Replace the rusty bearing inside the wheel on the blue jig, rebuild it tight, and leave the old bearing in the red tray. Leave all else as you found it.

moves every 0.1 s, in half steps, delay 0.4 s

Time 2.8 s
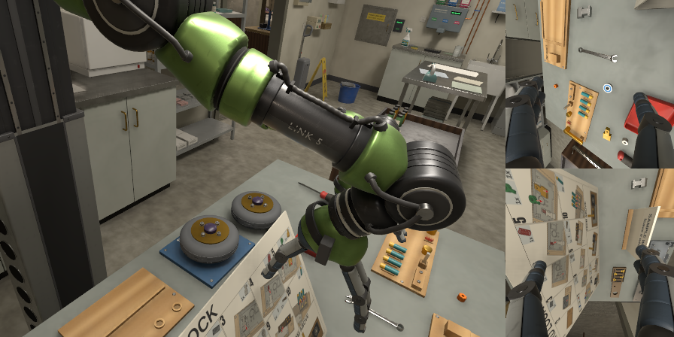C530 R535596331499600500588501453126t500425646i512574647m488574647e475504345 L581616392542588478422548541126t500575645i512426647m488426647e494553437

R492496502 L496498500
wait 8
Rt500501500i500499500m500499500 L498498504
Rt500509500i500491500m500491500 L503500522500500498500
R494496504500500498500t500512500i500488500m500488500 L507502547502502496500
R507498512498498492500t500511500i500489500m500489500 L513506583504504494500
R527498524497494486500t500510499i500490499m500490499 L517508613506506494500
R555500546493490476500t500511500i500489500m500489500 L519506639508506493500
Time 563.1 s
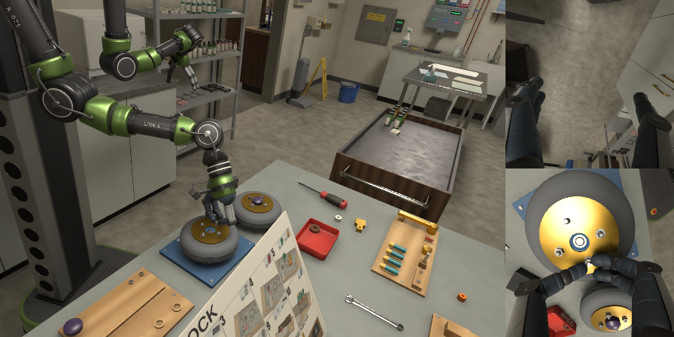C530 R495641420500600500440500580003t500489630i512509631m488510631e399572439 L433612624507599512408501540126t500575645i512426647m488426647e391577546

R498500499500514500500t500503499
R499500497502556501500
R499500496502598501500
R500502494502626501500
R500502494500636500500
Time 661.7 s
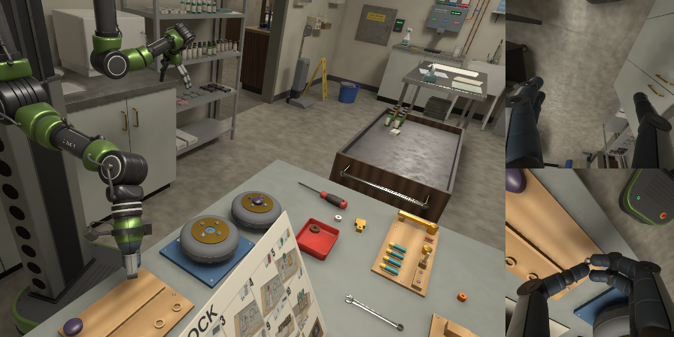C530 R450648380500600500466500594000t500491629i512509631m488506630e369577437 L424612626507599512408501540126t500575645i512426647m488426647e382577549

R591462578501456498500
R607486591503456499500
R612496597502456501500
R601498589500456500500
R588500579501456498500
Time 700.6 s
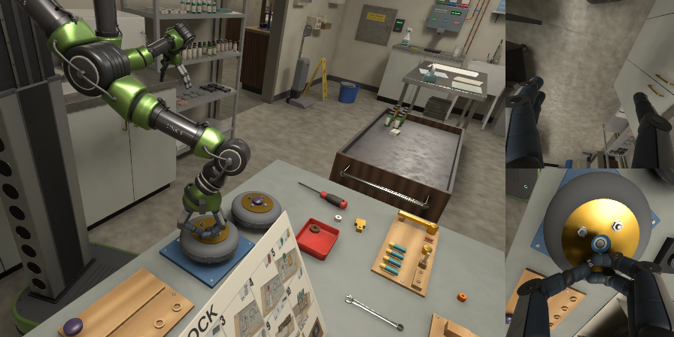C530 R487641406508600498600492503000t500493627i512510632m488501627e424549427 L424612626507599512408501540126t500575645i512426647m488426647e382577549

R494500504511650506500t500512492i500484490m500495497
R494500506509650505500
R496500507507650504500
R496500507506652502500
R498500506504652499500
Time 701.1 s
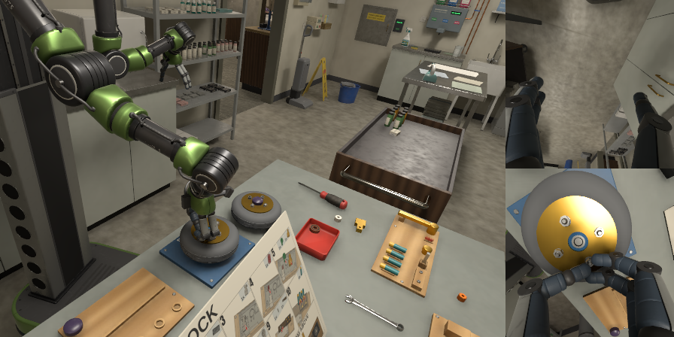C530 R485641406504600497548495412000t500493627i512511632m488501627e416555421 L424612626507599512408501540126t500575645i512426647m488426647e382577549

R499502504503652497500
R501502504501648498500
R501502504501638498500
R501500503499630496500t500513491i500483489
R502500501499598496500
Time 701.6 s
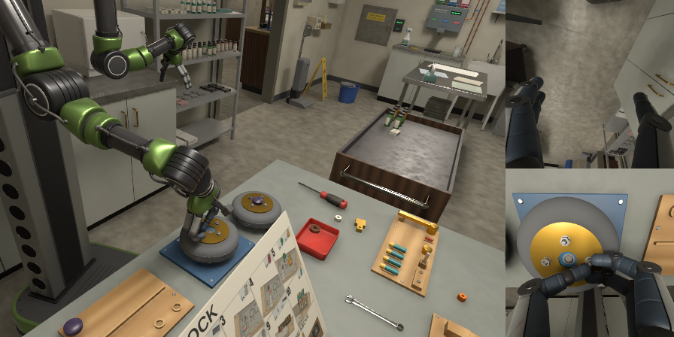C530 R485641408499600499443498418000t500493628i512510632m488500627e398567427 L424612626507599512408501540126t500575645i512426647m488426647e382577549

R500500500499558496500
hold
hold
hold
hold
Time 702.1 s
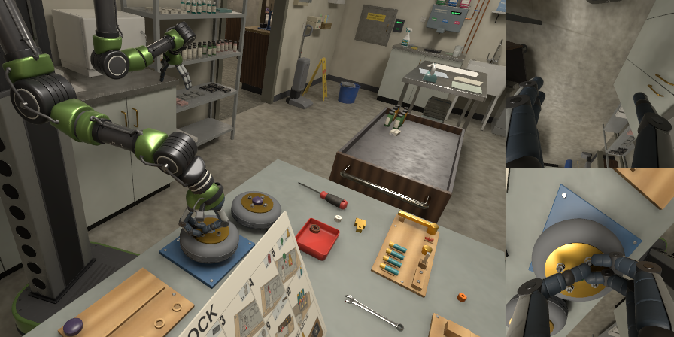C530 R486641408499600500400499502000t500492628i512510632m488500627e387572434 L424612626506599512408501540126t500575645i512426647m488426647e382577548

Rt500509495i500488493m500497498
R496498501500498500500t500503498i500496498m500499499
R496496501500490500500t500499500i500501500m500501500
R496492501500476500500t500498500i500503500m500502500
R494490498500444500500t500496500i500504500m500504500
R492490498500414500500t500493500i500507500m500511501
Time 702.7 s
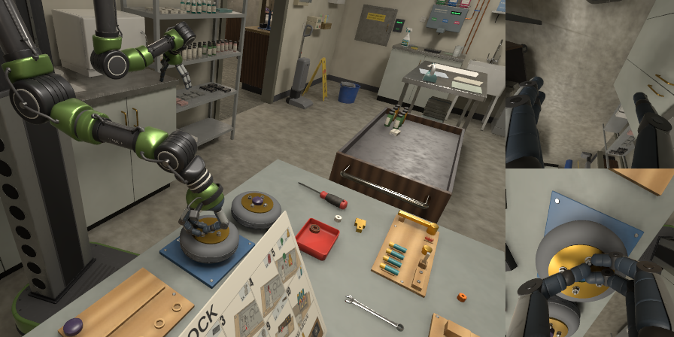C530 R486641408500600500401500512000t500492628i512510632m488500627e387573435 L424612626507599512408501540126t500575645i512426647m488426647e382577548

R493492496501386498500t500490500m500513502
R496494494501368498500t500494501m500511502
R498496493501358498500i500501499m500507502
R498496493501354498500t500500501
R499496491501354498500
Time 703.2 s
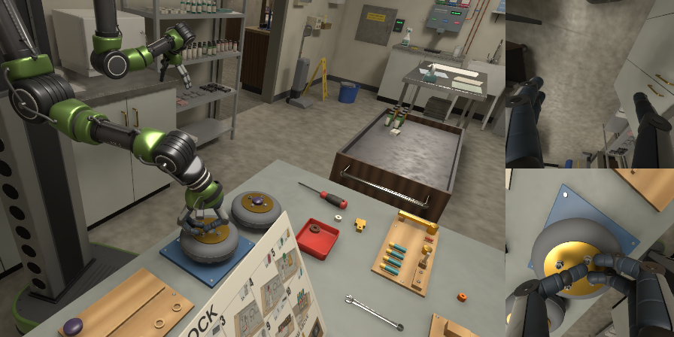C530 R485640409499600500401499484004t500488628i512514631m488505627e388572433 L424612626507599512408501540126t500575645i512426647m488426647e382577548

R498496493499354497500m500501501
R500496494499354497500m500501501
R500498494497354497500
R501496496495354496500
R501496496495354496500
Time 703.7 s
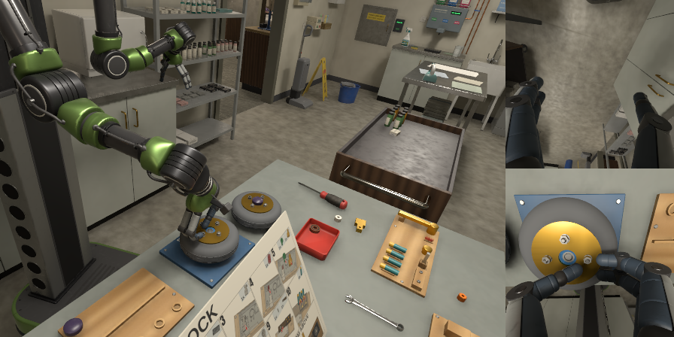C530 R485640407500600499461499408017t500482629i512517631m488516630e400566425 L424612626507599512408501540126t500575645i512426647m488426647e382577549

R503496499492354498500
R504496499491354501500
R504498501491354503500
R506496502492354506500
R503496503494354506500
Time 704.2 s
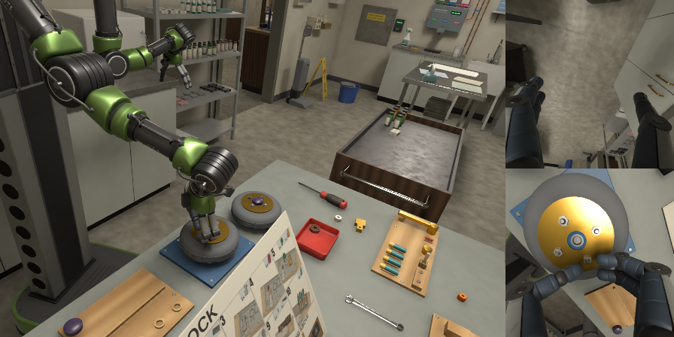C530 R485640406505600498563495422017t500482629i512517630m488517631e417553421 L424612626507599512408501540126t500575645i512426647m488426647e382577548

R503498505494354506500
R503498505496354507500
R500498506496354507500
R500500506496354507500
R496504507496354505500
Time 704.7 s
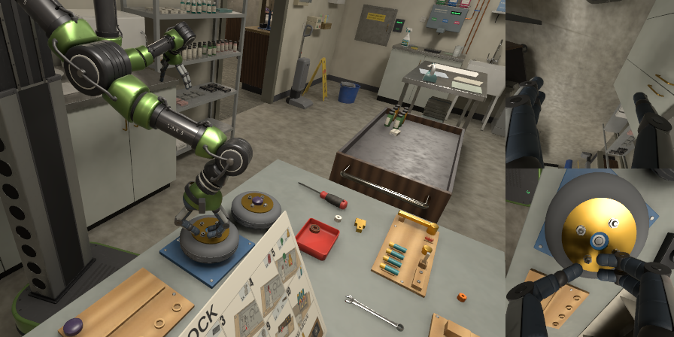C530 R487640406505600499598495519017t500482629i512517630m488517631e424549428 L424612626507599512408501540126t500575645i512426647m488426647e382577548

R496506507499354504500
R494510506499354502500
R495508503498384499500
R496506501499432497500
hold
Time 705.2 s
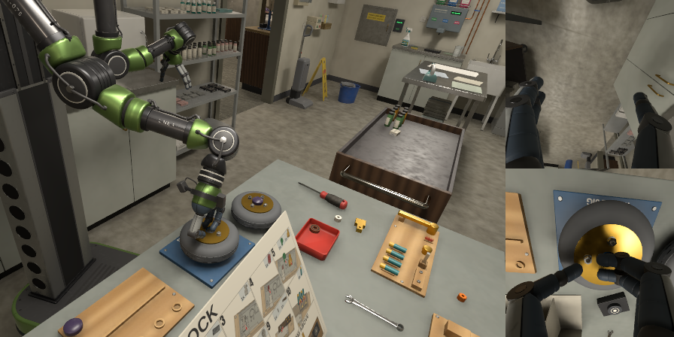C530 R488640407501600501529499596017t500482629i512517630m488517631e410562436 L424612626507599512408501540126t500575645i512426647m488426647e382577548

R498500499501494498500
hold
hold
Rt500505500i500495500m500495500
hold
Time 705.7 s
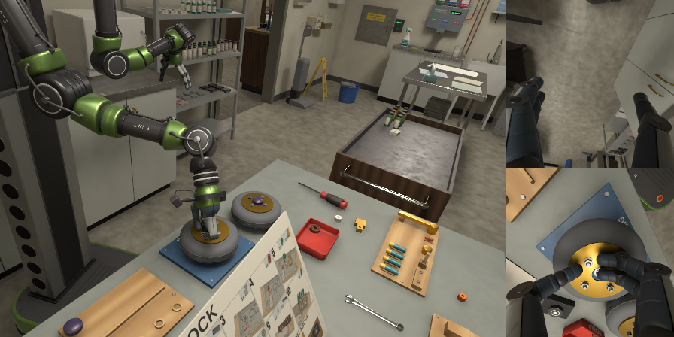C530 R488642408500600500458500591017t500482629i512517630m488517631e397569437 L424612626507599512408501540126t500575645i512426647m488426647e382577548

Ri500495500m500495500
Rt500505500i500495500m500495500
Rt500505500i500495500m500495500
Ri500495500m500495500
Rt500499500i500500499m500495500
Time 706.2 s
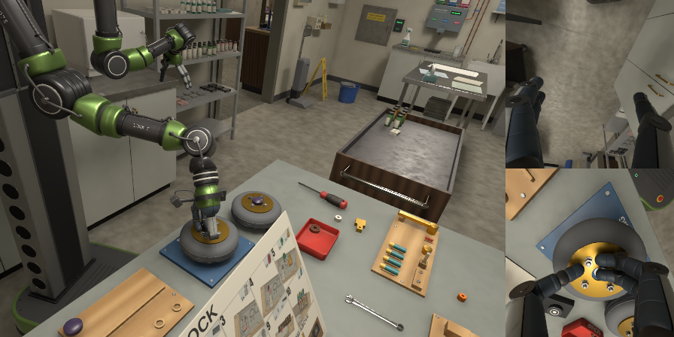C530 R488642408500600500458500591011t500485629i512514631m488514631e396569437 L424612626507599512408501540126t500575645i512426647m488426647e382577549

Rt500502498i500497498m500499499
Rt500507495i500494496m500497497
hold
R498500499500510500500t500505497
R499500497500552500500t500503499i500494497
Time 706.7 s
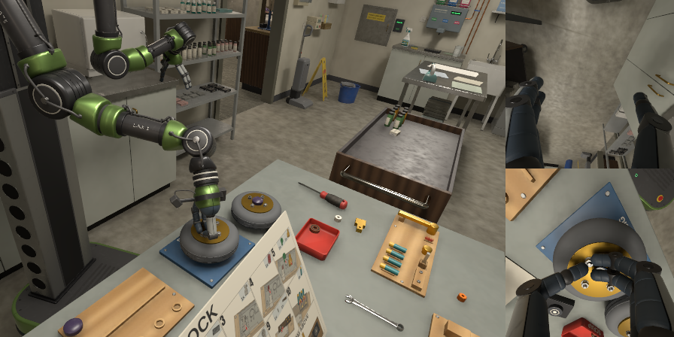C530 R488641408500600500458500591002t500489630i512510631m488506631e396569437 L424612626507599512408501540126t500575645i512426647m488426647e382577548

R499500496500600500500t500504499
R500502494501634498500i500493497m500499500
R498502493499646497500t500505498i500493496
R496502492499648496500t500506497i500492495m500498499
R494502492502648494500i500491495m500498499
R490500493502648492500t500506497m500498499
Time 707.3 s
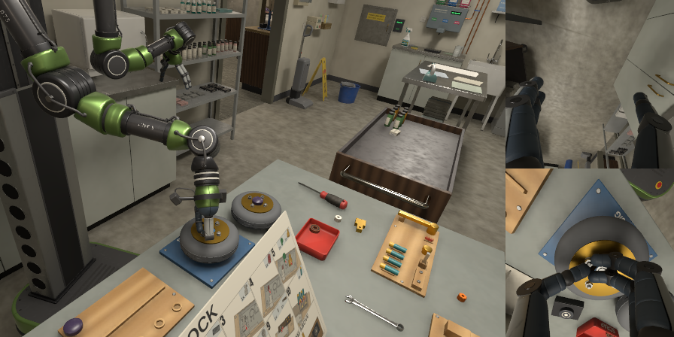C530 R488641408500600501481499598000t500492628i512510631m488504628e401567437 L424612626507599512408501540126t500575645i512426647m488426647e382577548

R490500493505648491500t500507497i500490495m500498499
R489502496507648492500
R489502496511650493500t500507496i500489493m500497498
R488502498512650495500
R488502498513650498500t500508495i500487492
